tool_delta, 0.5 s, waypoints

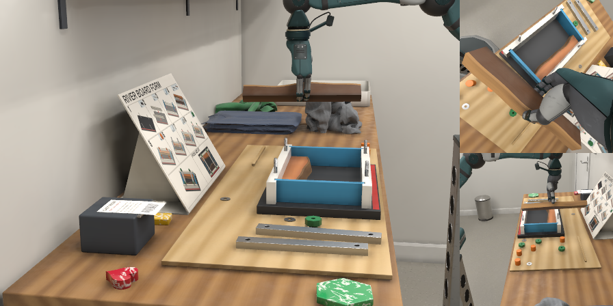R 197 237 1764, 9 80 60, -8 60 -79, 45, tips 15 17 124, 20 77 125, 4 77 126. Base. Camera 462, 0 23 97, 100 1 0

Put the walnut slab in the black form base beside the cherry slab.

R537511492495484431486t503540486i500473493m501485496 B500500500
